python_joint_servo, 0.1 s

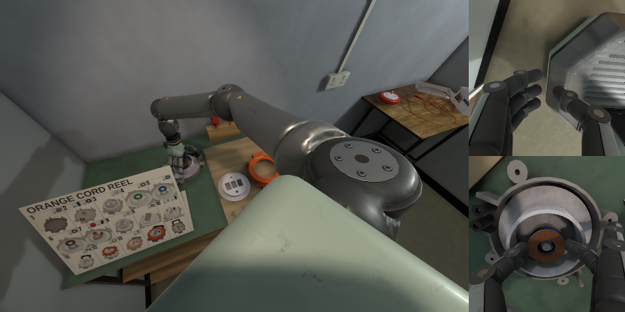R joints 78 22 -102 50 -70 3 -5, 641 -232 850, -2 3 -100, -57 82 3, 46, tips 0 -33 145, 23 84 143, 0 31 146, -23 88 141. L joints 19 25 -127 49 0 -18 -146, 121 284 435, 1 -1 -100, 1 -100 1, 13, tips 0 17 145, 23 -15 147, 0 -15 147, -23 -15 147. Torso joints 817. Base. Head -46 52. Camera 107 -54 1537, 43 -44 -79, -72 -70 0
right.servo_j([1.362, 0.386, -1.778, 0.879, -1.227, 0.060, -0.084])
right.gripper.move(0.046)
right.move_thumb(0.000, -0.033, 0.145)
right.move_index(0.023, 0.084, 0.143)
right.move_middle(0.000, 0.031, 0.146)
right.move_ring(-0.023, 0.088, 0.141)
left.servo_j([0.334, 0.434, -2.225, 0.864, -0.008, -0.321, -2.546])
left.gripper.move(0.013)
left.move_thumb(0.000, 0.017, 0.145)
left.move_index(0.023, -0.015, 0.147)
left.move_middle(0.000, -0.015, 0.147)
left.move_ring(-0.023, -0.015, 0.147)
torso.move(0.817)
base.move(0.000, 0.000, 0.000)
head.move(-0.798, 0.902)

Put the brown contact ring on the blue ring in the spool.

right.servo_j([1.358, 0.382, -1.778, 0.872, -1.225, 0.060, -0.079])
right.gripper.move(0.032)
right.move_thumb(0.000, -0.026, 0.144)
right.move_index(0.023, 0.088, 0.139)
right.move_middle(0.000, 0.019, 0.144)
right.move_ring(-0.023, 0.089, 0.140)
left.gripper.move(0.014)
